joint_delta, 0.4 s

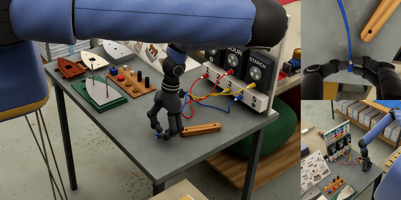R joints 87 27 -122 113 -65 -5 -110, 540 -125 849, -19 -7 -98, 25 -97 3, 6, tips 0 -16 159, 15 10 159, -15 14 161. Torso joints 859. Camera -26 -1113 1827, 38 72 -59, 89 -46 0

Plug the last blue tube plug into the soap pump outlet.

R509537534590513333784494t500517489i500487493m500485491
